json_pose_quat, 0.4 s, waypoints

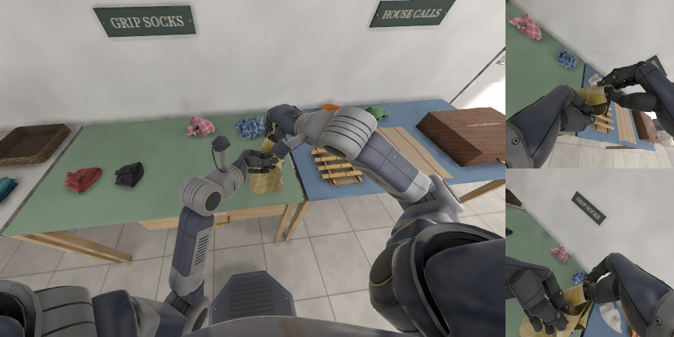R 475 -105 1166, 39 16 -91, 84 34 43, 0, tips 17 38 125, 21 51 126, 8 49 127, -13 47 122, -28 49 109. L 418 -109 1123, 12 -97 -23, -93 -19 30, 0, tips 12 -44 124, 21 -49 125, 4 -51 126, -13 -47 122, -28 -49 109. Base. Camera 105 -10 1493, 61 -7 -79, -12 -99 0
{"right": {"position": [0.475, -0.105, 1.166], "rotation": [0.122, 0.544, 0.810, 0.180], "gripper": 0.000, "thumb": [0.017, 0.038, 0.125], "index": [0.021, 0.051, 0.126], "middle": [0.008, 0.049, 0.127], "ring": [-0.013, 0.047, 0.122], "little": [-0.028, 0.049, 0.109]}, "left": {"position": [0.418, -0.109, 1.123], "rotation": [0.479, 0.662, -0.422, 0.393], "gripper": 0.000, "thumb": [0.012, -0.044, 0.124], "index": [0.021, -0.049, 0.125], "middle": [0.004, -0.051, 0.126], "ring": [-0.013, -0.047, 0.122], "little": [-0.028, -0.049, 0.109]}, "base": [0.000, 0.000, 0.000]}

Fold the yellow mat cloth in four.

{"right": {"position": [0.547, -0.095, 1.179], "thumb": [0.019, 0.073, 0.108], "index": [0.019, 0.030, 0.116], "middle": [0.005, 0.038, 0.120], "ring": [-0.013, 0.048, 0.122]}, "left": {"position": [0.491, -0.098, 1.136], "rotation": [0.479, 0.663, -0.422, 0.392], "thumb": [0.019, -0.076, 0.108], "index": [0.019, -0.030, 0.116], "middle": [0.005, -0.041, 0.121]}}
